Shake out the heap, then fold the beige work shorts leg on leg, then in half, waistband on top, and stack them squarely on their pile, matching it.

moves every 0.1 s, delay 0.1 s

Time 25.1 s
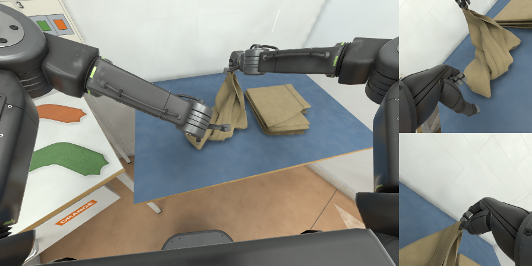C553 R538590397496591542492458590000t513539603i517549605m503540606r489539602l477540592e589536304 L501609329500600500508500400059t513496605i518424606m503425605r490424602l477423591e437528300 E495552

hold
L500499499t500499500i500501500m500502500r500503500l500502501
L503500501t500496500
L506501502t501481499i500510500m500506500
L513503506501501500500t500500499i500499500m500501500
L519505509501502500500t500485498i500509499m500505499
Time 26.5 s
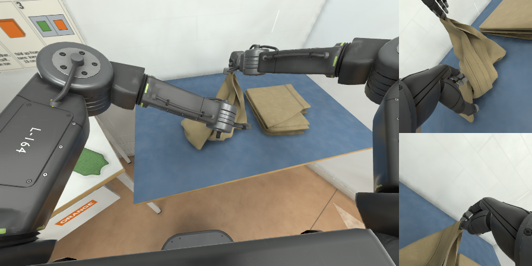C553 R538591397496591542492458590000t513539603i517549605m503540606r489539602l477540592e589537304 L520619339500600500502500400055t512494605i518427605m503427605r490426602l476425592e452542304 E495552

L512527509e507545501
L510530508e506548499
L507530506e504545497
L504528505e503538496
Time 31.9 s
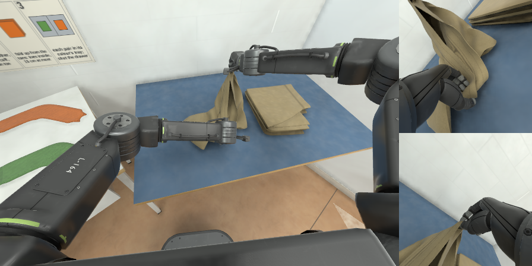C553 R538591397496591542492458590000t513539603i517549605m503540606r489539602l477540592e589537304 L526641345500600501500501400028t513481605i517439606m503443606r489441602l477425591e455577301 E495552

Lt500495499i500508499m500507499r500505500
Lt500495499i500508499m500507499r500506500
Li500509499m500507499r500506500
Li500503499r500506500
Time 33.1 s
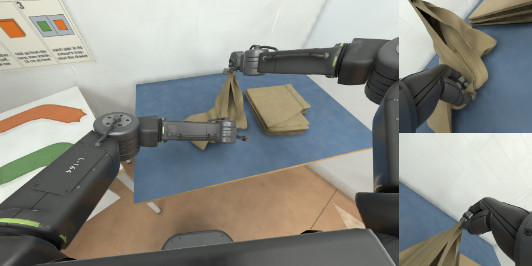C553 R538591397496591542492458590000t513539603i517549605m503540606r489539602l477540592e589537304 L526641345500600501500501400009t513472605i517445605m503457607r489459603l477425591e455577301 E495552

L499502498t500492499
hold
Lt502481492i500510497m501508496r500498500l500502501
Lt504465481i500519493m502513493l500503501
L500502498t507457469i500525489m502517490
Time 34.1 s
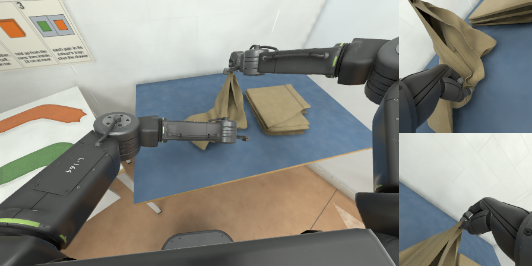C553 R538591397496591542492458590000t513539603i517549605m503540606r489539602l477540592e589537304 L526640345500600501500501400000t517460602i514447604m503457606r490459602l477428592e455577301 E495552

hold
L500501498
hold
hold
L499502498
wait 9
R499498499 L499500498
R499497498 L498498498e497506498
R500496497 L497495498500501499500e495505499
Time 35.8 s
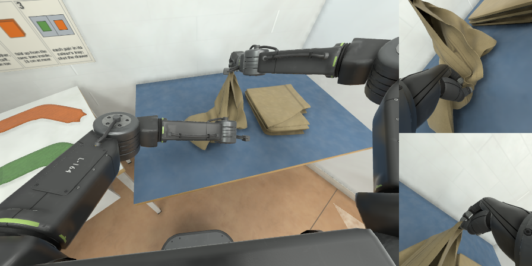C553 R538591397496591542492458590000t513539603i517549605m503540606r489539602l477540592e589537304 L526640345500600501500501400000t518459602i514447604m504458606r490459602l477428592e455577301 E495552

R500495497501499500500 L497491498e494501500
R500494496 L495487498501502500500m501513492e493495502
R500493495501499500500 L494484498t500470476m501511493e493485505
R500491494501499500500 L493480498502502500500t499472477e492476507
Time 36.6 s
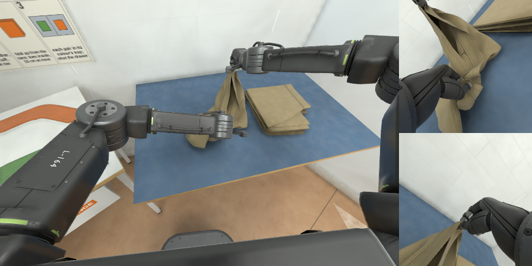C553 R538587395495590544490455589000t513539603i517549605m503540606r489539602l477540592e592535301 L522630344500600504496504400000t523452598i513447604m504467601r489459602l477428592e448568304 E495552

R500484489502496500500 L482465498505504499500
R500483488503496500500 L479465499506504499500
R500482487503496501500 L477464499507504499500
R499482486503496501500 L475464500507504499500e471475495
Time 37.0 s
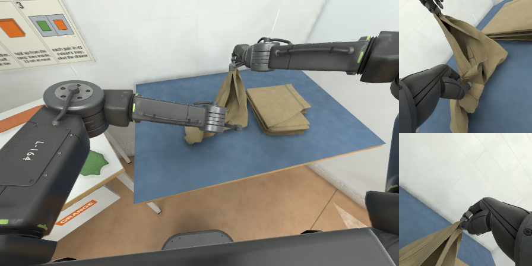C553 R538581392493588546487453587000t513539603i517549605m503540606r489539602l477540592e596533298 L516618344502600509492510401000t523451598i513447604m504468601r489459603l477428592e440557304 E495552

R500482486502496501500 L474465500507504499500e474467494
R500481486502495500500 L473465500507504500500e471465491
R500481485503495500500i499476488 L473464501507504500500e470471489
R499482485503495500500 L472465501507504499500e468479487
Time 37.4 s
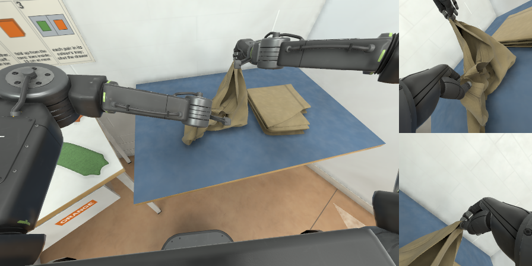C553 R538575387490587549483450585000t513539603i517549605m503540606r489539602l477540592e600531295 L508606345504598518487519403000t524450597i513447604m504469600r489459603l477428592e430547302 E495552

R499481486503496501500 L473465501507504499500e466481485
R499481486502496501500 L472465501507504499500t495479483
R499482486502496501500 L472465501508504499500m500502499
R499481487503495501500 L473465501508504499500
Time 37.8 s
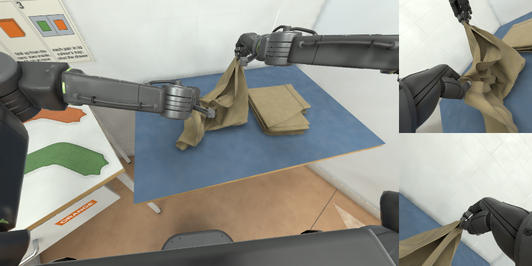C553 R538570383487585551479448583000t513539603i518549605m503540606r489539602l477540592e604529291 L500595346506597526483526405000t524449597i513447604m505470599r489459603l477428592e419540298 E495552

R499482487503495500500 L474465501508504499500
R499482487503496501500 L475464502508504498500
R499483487503496501500 L475465502509504498500
R498483487503496501500e506495491 L474465502509503497500
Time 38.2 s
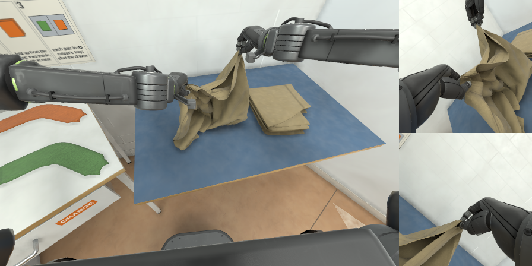C553 R538563379483583553475445579000t513539603i518549605m503540605r489539602l477540592e607528287 L490582348509593535478537410000t524449597i513447604m504470600r489459603l477428592e408536291 E495552

R498483487503496501500e505494491 L474465502509503497500
R498483487503496501500 L475464502509503497500
R497483488503496501500 L475465503509503497500
R497483488503496501500 L476466503509503498500
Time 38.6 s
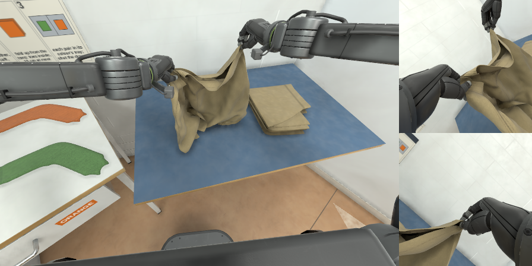C553 R538558375480581555472442576000t513539603i518549605m503540605r489539602l477540592e610526283 L482571349514589544476546414000t524449597i513447604m504470600r489459603l477428592e398534282 E495552

R497484489503496501500 L477468503509503498500
R497485490503497501500 L479470503508502498500
R498487491503497501500 L480473503507502497500
R498489492 L483477502506502498500
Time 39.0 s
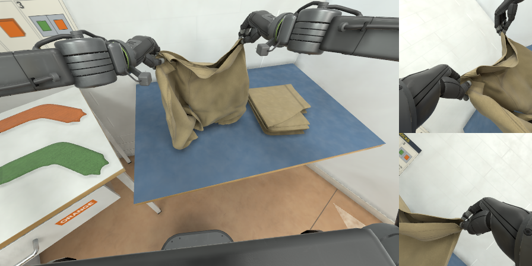C553 R536551371476579557469438573000t513539603i518549605m503540605r489539602l477540592e612526281 L473558351518583553474556421000t524448596i513447604m504470600r489459603l477428592e391534275 E495552

R498491492502498501500 L486480502505502498500
R498492494501498501500 L489484501505501499500
R499493495 L491486501504501499500
R500495496501499500500 L493490500503501499500
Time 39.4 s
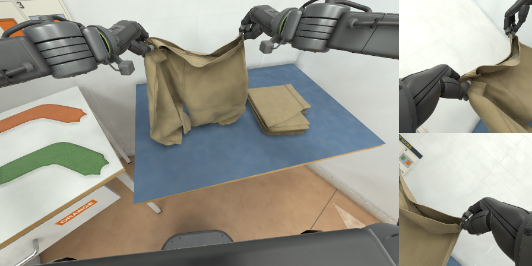C553 R536548369474577558468437571000t513539603i518550605m503540605r489539602l477540592e613526279 L469551352521579557474561425000t525448596i513447604m504470600r489459603l477428592e388534270 E495552

R500496496501499500500 L495492499
L497495499
hold
hold
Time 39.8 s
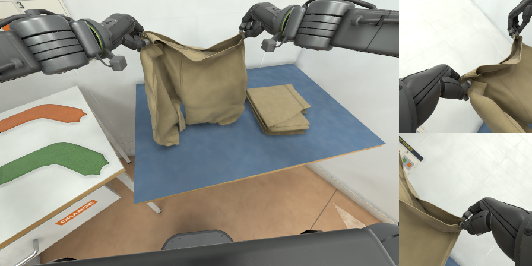C553 R536547368473577558468436570000t513539603i518550605m503540605r489539602l477540592e613526278 L466548353522577560474564428000t525448596i513447604m504470600r489459603l477428592e387534269 E495552

hold
hold
hold
L500499498
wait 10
R500500498 L501500498
R500501498 L501502498500501500500
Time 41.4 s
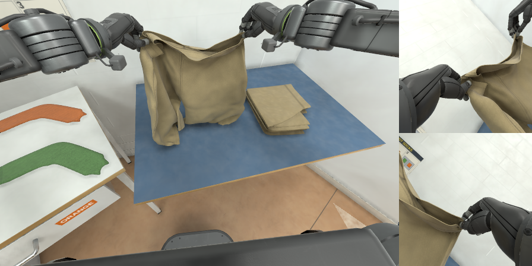C553 R536547368473577558468436570000t513539603i518550605m503540605r489539602l477540592e613526278 L466548353522577560474564427000t525448596i513447604m504470600r489459603l477428592e387534269 E495552

R500502497 L501505497499502501500e500497499
R500503497499501500500 L500507497498503502500
R500505496 L500509496498504502500
R500506495498501499500 L500511496497505502500
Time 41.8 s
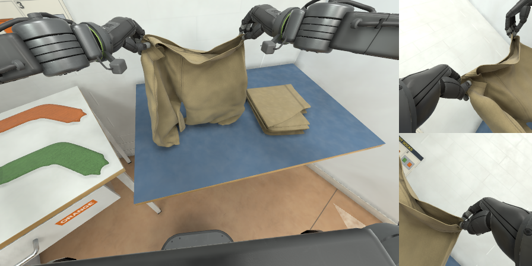C553 R536548368473577558468436570000t513539603i518550605m503540605r489539602l477540592e614526278 L467550352523578558471562427000t525448596i513447604m504470600r489459603l477428592e387534268 E495552

R501508495 L501514496497506503500
R501509494498501499500 L502517496496507503500
R502511493498501499500 L503520494495509504500
R502512492497501499500 L504523494494510504500
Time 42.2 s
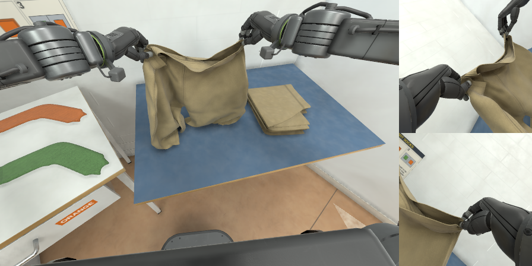C553 R536551366475579556468438572000t513539603i518550605m503540605r489539602l477540592e614527278 L467556351524581553463558427000t525448596i513447604m504470600r489459603l477428592e386535268 E495552

R503514491497501498500e500500499 L505526493493511505500
R503516490496502498500 L506528492493511506500
R503517489496502498500 L507530491493512506500
R504518489496502498500 L508531491492513506500e507492507
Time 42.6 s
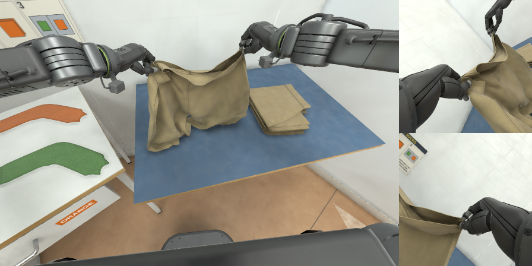C553 R537557363477581554468442575000t513539603i518550605m503540605r489539602l477540592e615528278 L469565349525587543450549429000t525448596i513447604m504470600r489459603l477428592e386535268 E495552

R505518489496501498500e505513499 L509531491492513506500e509489509
R505518489496501499500 L510531490492513506500
R506519489496502499500 L510531490492513506500
R506519488496502498500 L510531490492513507500
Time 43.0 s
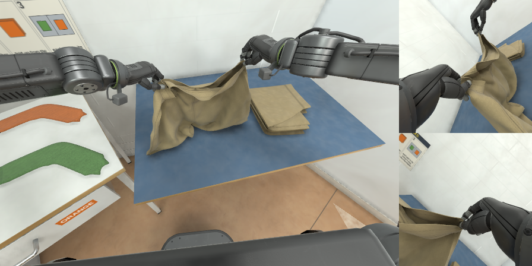C553 R539563360480584550469446578000t513539603i518550605m503540605r489539602l477540592e617531277 L472577346524592530436539434000t525448596i513447604m504471599r489459603l477428592e389532271 E495552

R506519488496502498500 L511531489493513507500
R506519488496501498500 L512531489493513507500
R506519488496502498500 L512531488493513506500
R506520488496502498500 L512531488493512506500
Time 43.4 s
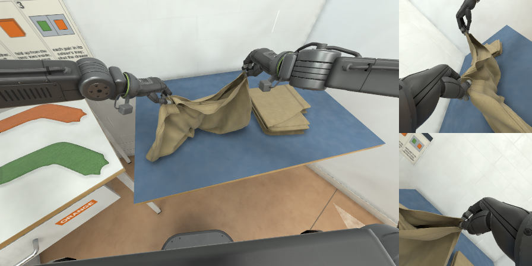C553 R541571356483587546470451581000t513539603i518550605m503540605r489539602l477540592e618534276 L476588342520596518423527442000t525447596i513447604m504471599r489459603l477428592e393531275 E495552

R507520488495502499500 L513531488494511506500
R507521487495502499500 L514532487496511506500t494482485e514510518
R509521486495503498500e505512496 L515532486497511506500e515509518
R510522486495503498500 L516532485497510507500e516509518
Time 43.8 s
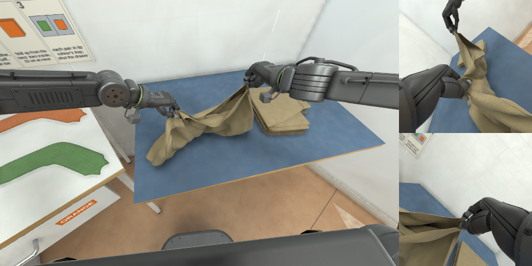C553 R543578352485590542471456585000t513539603i518550605m503540605r489539602l477540592e620537274 L480600338515598509414518452000t526447596i513448604m505471599r489459603l477428592e396536281 E495552

R512522486494503498500 L517531485497510507500e517510518
R512522486494503498500 L519531485497510506500e519512519
R513522486494503498500 L520530485497510506500e521511519
R513522486495503498500e507514491 L521530485497510506500e523510519
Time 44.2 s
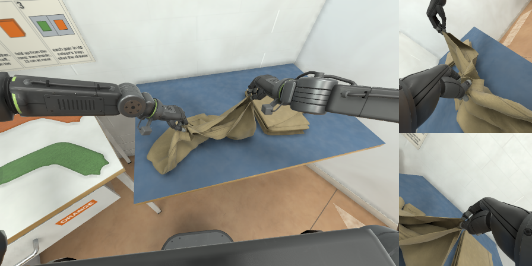C553 R547585348488592537473461588000t513539603i518550605m503540606r489539602l477540592e622542271 L485610333508600505408510461000t526447596i513448604m505471599r489459603l477428592e402539287 E495552

R514521487495502498500 L522529485498510506500
R515520487495502498500 L524529485498509505500
R515518488495501499500 L526529485499507503500
R516518488495501499500 L529529486
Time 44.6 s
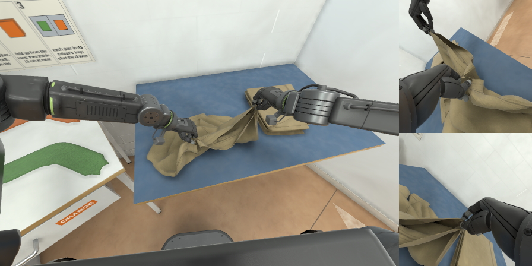C553 R553594343492595531475468591000t513540603i518550605m503541606r489539602l477540592e625546267 L494622328501600501404501473000t526447595i513448604m505472599r489459603l477428592e411542294 E495552

R517516490495501499500 L531527487500503500500
R517516490495500498500 L532524488500502500500
R516514491496500498500 L531521489500502500500e532509513
R515513491496500499500 L529517490e530509511
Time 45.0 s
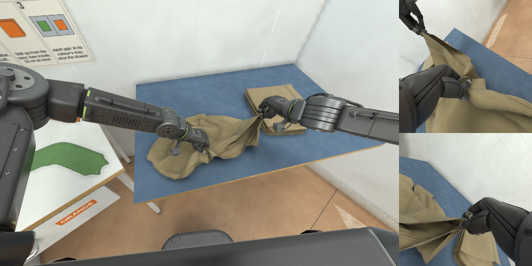C553 R558600339493596526475473593000t513540603i518550605m503541606r489539602l477540592e627550262 L503631324500600500403500477000t526447595i513449604m505472599r489459603l477428592e421547300 E495552

R514510492497500499500 L525513492e524510508
R512509493 L522510493e519513506
R510507494499500499500 L518507494e513515504
R508506495499500499500 L515506495e508515502
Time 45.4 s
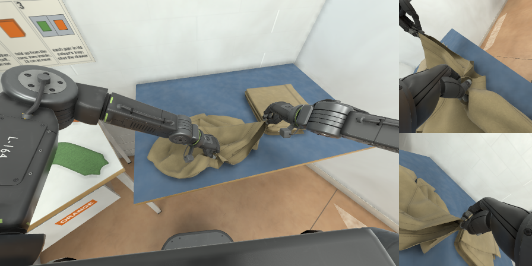C553 R564604337494597522475477594000t513540603i518550605m503541606r489539602l477540592e628552257 L514636321500600500403500478000t526447595i513449604m505472599r489459603l477428592e430550303 E495552

R507505496 L513504496e505516501
R505504496499500500500 L510503497e505513501
R504502497499500500500 L508502497e502513500
R503501497 L505501498e502512500
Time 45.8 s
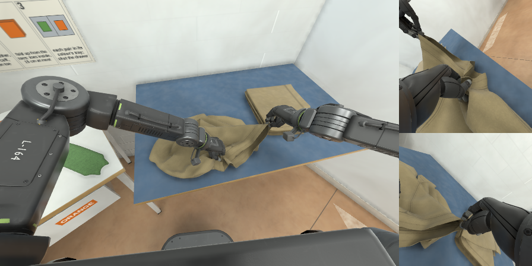C553 R566607335494598521475478594000t513540603i518550605m503541606r489539602l477540592e629553254 L518638320500600500403500478000t526447595i513449604m505472599r489459603l477428592e433555304 E495552

L503500498e501507500
Le501504500
hold
hold
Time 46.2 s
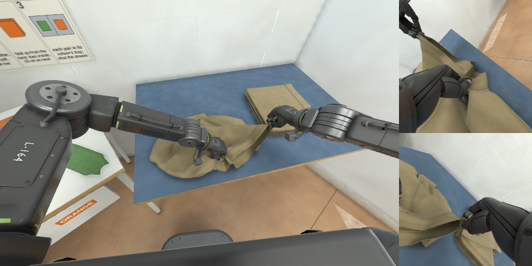C553 R567607335494598520475479594000t513540603i518550605m503541606r489539602l477540592e629554253 L520638320500600500403500478000t526447595i513449604m505472599r489459603l477428592e433558304 E495552

hold
hold
hold
L499500499
L498500499
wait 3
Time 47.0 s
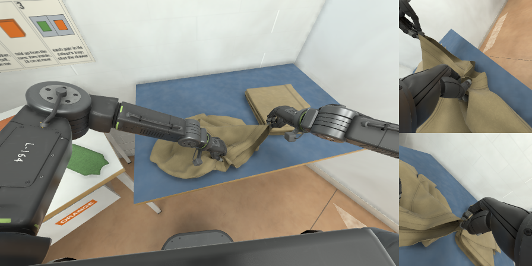C553 R567607335494598520475479594000t513540603i518550605m503541606r489539602l477540592e629554253 L519639320500600500403500478000t526447595i513449604m505472599r489459603l477428592e433558304 E495552

Lt494483486
Lt491495496i503514495m499491504r499493501l500501500
Lt488521507i504498500m499477507r499484501
Lt487539509i504485502m498464507r498474501
Lt485543509i504482502m499472504r500481500l501502499
Lt488537502i503484501m500485500r501491499
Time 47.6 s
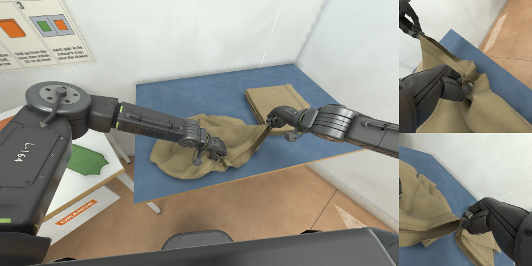C553 R567607335494598520475479594000t513540603i518550605m503541606r489539602l477540592e629554253 L519639320500600500403500478000t525455598i515447604m503457604r489449603l476429592e433558304 E495552

Lt492525498i501494500m501492499r501495498l500500499
Lt495516497i500500499l500499500
Lt500504499i499502500m500503499r500499500l500501500
Lt504476499i499510499m500509498r500505500l500507500
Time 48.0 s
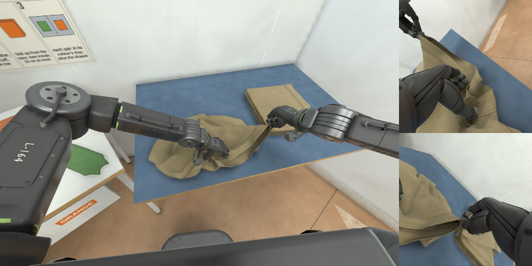C553 R567607335494598520475479594000t513540603i518550605m503541606r489539602l477540592e629554253 L519639320500600500403500478056t509500603i518431605m504433606r489433602l477430591e433558304 E495552

Lt506456493i500518497m500513497
Lt506452486i500522495m500513497r500505500
Lt504470489i500516496m500512498r500508500l500507500
Lt501493498i500508498m500510499r500512500l500511500
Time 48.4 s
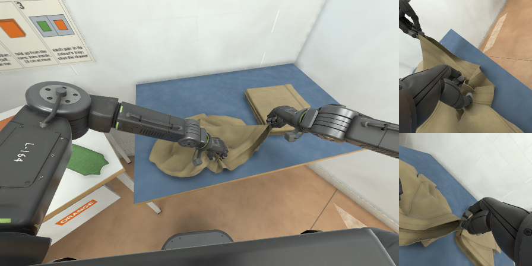C553 R567607335494598520475479594000t513540603i518550605m503541606r489539602l477540592e629554253 L519639320500600500403500478004t514463598i517448603m503445603r489438602l477436591e433558304 E495552

Lt500503502i500506499m500507500r500512500l500512500
Lt500507504i500504500m500505501r500509500l500509500
Lt499508504r500506500l500506500
Lt499507503i500501500r500504500l500504500
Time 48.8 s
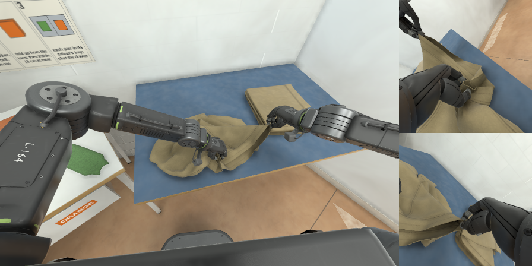C553 R567607335494598520475479594000t513540603i518550605m503541606r489539602l477540592e629554253 L519639320500600500403500478001t514464600i518449604m503452604r489451602l476449592e433558304 E495552

Lt499505502i500501501m500502500r501504500l501504500
Lt499504501i500500501
Lt499503501i500500501
L499497498t500503501r500502500l500502500
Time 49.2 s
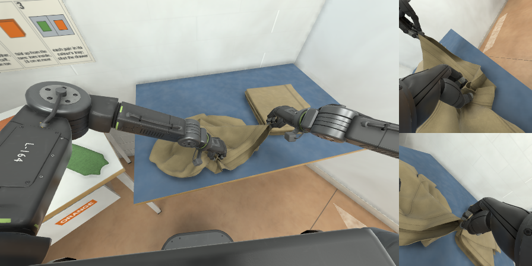C553 R567607335494598520475479594000t513540603i518550605m503541606r489539602l477540592e629554253 L519639320500600500403500478006t513471603i518450605m503455604r490456602l477454592e433558304 E495552

L498491498500498500500t500502501m500501501
L497484497500496500500
L495476496500493500500
L492473494500489500500m500501500r500501500l500501500
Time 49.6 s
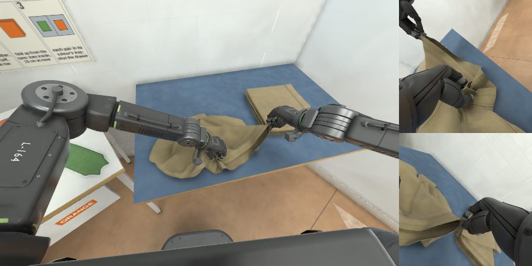C553 R567607335494598520475479594000t513540603i518550605m503541606r489539602l477540592e629554253 L519636320500600500403500476009t513474604i518450605m503456605r490457603l477456592e431557303 E495552

L491475493500485500500
L490481492500483500500
L490485492500482500500
L489488492500482500500
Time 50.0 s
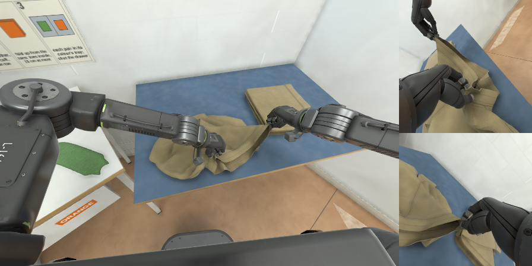C552 R567607335494598520475479594000t513540603i518550605m503541606r489539602l477540592e629554253 L516628318500600500408500461008t513474604i518450605m503456605r490458603l477457592e426555302 E495552

L489489493500482500500
L489491493500483500500e492502497
L489494493500483500500
L490496493500486500500
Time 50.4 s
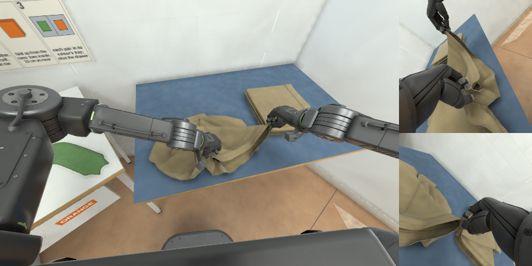C552 R567607335494598520475479594000t513540603i518550605m503541606r489539602l477540592e629554253 L513624316500600500419500441008t513474604i518450605m503456605r490458602l477457592e422558300 E495552

L492498494500489500500
L495499496500493500500
hold
hold
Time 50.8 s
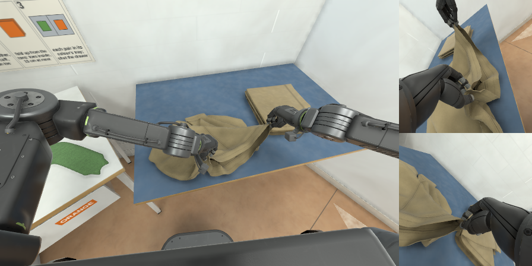C552 R567607335494598520475479594000t513540603i518550605m503541606r489539602l477540592e629554253 L510623314500600500428500431008t513474604i518450605m503456605r490458602l477457592e420559300 E495552

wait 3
Lt500501500m500499500r500499500l500499500
Lt500509502i500491502m500488502r499490502l497489503
Lt500521502i500477502m500477502r499474502l497475502
Lt500525500i500472500m500469500r499465500l499470499
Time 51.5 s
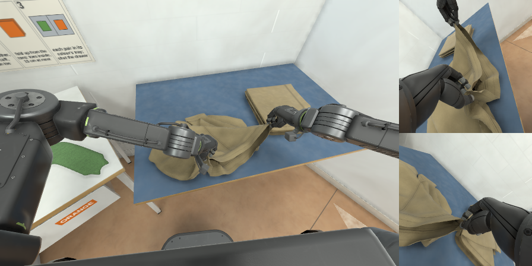C552 R567607335494598520475479594000t513540603i518550605m503541606r489539602l477540592e629554253 L510623314500600500429500429013t513476605i518448606m503453606r489456603l476454593e420559300 E495552

Lt500519499r501474498l502478496
Lm500485497r501486498
Lt500504499m500493498r501494498l502493497
Ll501493498
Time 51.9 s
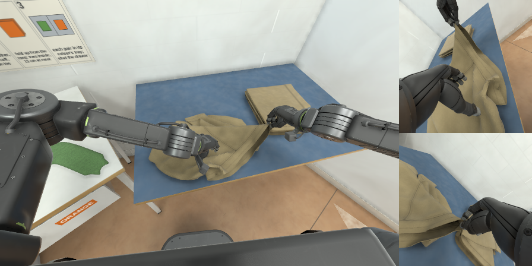C552 R567607335494598520475479594000t513540603i518550605m503541606r489539602l477540592e629554253 L510623314500600500429500429064t513500605i518421606m503424606r489423603l476426592e420559300 E495552

hold
Lr500499500l500495498
hold
hold
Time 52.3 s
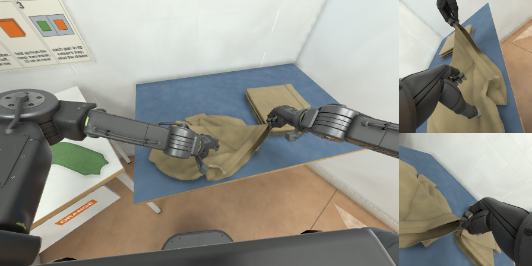C552 R567607335494598520475479594000t513540603i518550605m503541606r489539602l477540592e629554253 L510623314500600500429500429070t513502604i518420606m503419605r490419602l477419589e420559300 E495552

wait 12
L500501494500499500500t500496500i500503500m500505501r500504500l500503501
L501503488500498500500t500490500i500508500m500510501r500510500l500508503
L503508480500496500500t500489500i500511500m500511500r500511500l500509502
L505512475500495500500t500488500i500505500m500503499r500505500l500505501
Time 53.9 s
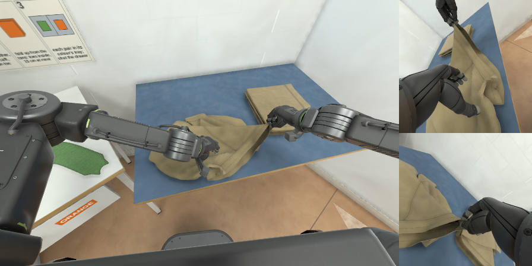C553 R567607335494598520475479594000t513540603i518550605m503541606r489539602l477540592e629554253 L510624312500600500430500428057t513495604i518425606m503426606r490426602l477423591e420560300 E495552

L505516476500493500500t500499500i500500499m500501500r500501500l500503500
L504519479500493500500t500499500i500501500m500501500r500502500l500502500
L502523484500494500500t501484497i500510499m500506499
L501525488500495500500t499500500i500503500m500502500e508521498
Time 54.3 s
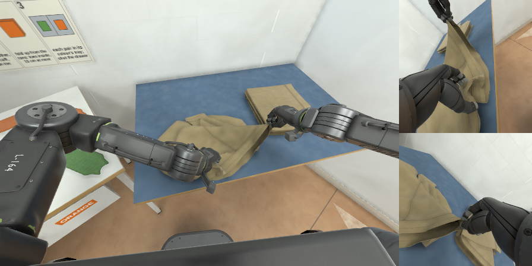C552 R567607335494598520475479594000t513540603i518550605m503541606r489539602l477540592e629554253 L512630304500600500436500423047t513490604i518430605m503430605r490430602l477429591e424567300 E495552

L500523492t500504500e506518497
L500518495501498500500e504512498
L500510497
Lt500501500
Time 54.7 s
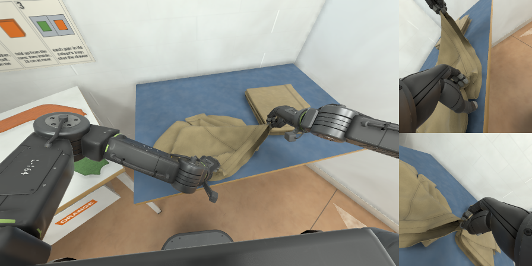C552 R567607335494598520475479594000t513540603i518550605m503541606r489539602l477540592e629554253 L512637302500600500439500421045t513490604i518432605m503431605r490431602l477429591e426574299 E495552

L499501499
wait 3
L499500499
L499502499
L499504499
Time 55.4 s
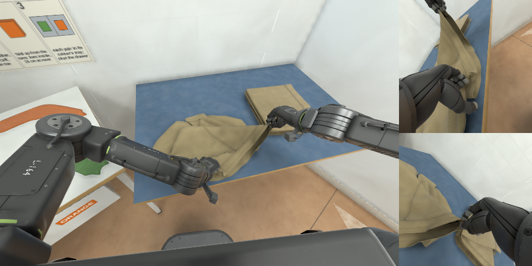C552 R567607335494598520475479594000t513540603i518550605m503541606r489539602l477540592e629554253 L512638302500600500439500421046t513490604i518432605m503431605r490431602l477429591e426575299 E495552

L500504499
L500505499i500499500
L499505499
L499506499
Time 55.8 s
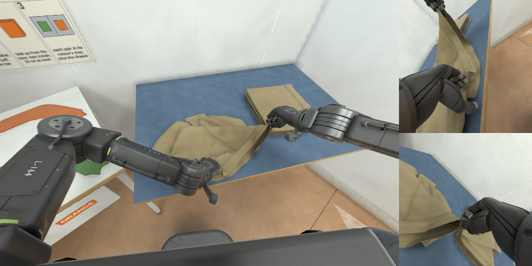C552 R567607335494598520475479594000t513540603i518550605m503541606r489539602l477540592e629554253 L512639302500600500439500421046t513490604i518432605m503431605r490431602l477429591e426576299 E495552

L499506499m501500500
L499506499
L499499499
Li500499501
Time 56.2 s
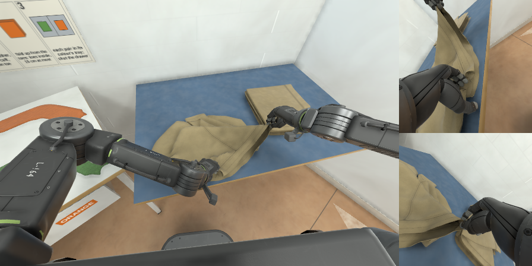C552 R567607335494598520475479594000t513540603i518550605m503541606r489539602l477540592e629554253 L512641302500600501439501421046t513490604i518432605m503431605r490431602l477429591e426577298 E495552

Lm500500501
hold
hold
hold
L500496499499498500500t500498500i500501499m500502500r500502500l500502500
